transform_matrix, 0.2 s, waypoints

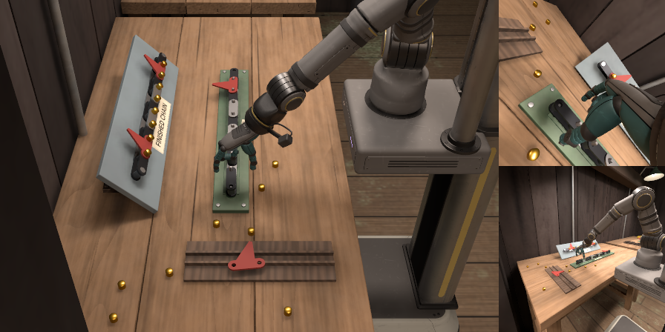R 452 234 73, 1 -3 -100, 99 11 1, 46, tips 12 -1 105, 12 79 105, 5 37 62. Base. Camera 425 1235 984, 0 -74 -67, -100 0 0
matrix: -0.113 0.994 0.011 0.452 0.993 0.113 -0.026 0.234 -0.027 0.008 -1.000 0.073; gripper: 0.046; thumb: 0.012 -0.001 0.105; index: 0.012 0.079 0.105; middle: 0.005 0.037 0.062
base: 0.000 0.000 0.000

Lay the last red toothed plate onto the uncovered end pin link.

matrix: -0.208 0.978 0.014 0.447 0.978 0.208 -0.017 0.307 -0.019 0.010 -1.000 0.074; thumb: 0.013 0.000 0.105; index: 0.013 0.079 0.106; middle: 0.005 0.037 0.061
